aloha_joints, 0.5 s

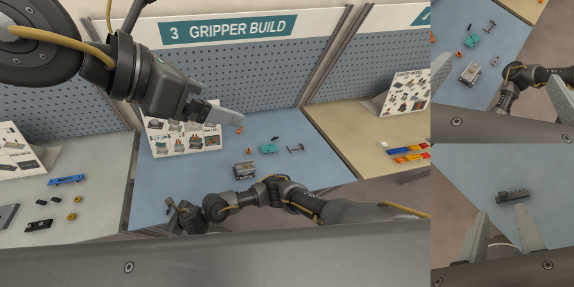R joints 35 2 -98 106 -18 -68 -115, 259 173 934, 29 56 -78, 89 -46 0, 31. L joints 138 29 -87 144 -42 -5 -13, 335 -17 1449, 32 -74 -59, -88 -47 12, 110. Torso joints 924. Base. Camera 124 -4 1611, 59 -4 -80, -6 -100 0
[2.404, 0.506, -1.511, 2.511, -0.727, -0.082, -0.228, 1.00, 0.604, 0.027, -1.717, 1.858, -0.316, -1.190, -2.003, 0.28, 0.924, 0.000, 0.000, 0.000]

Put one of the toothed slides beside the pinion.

[2.404, 0.506, -1.511, 2.511, -0.727, -0.082, -0.228, 1.00, 0.613, -0.045, -1.701, 1.688, -0.322, -1.080, -2.014, 0.28, 0.924, 0.000, 0.000, 0.000]
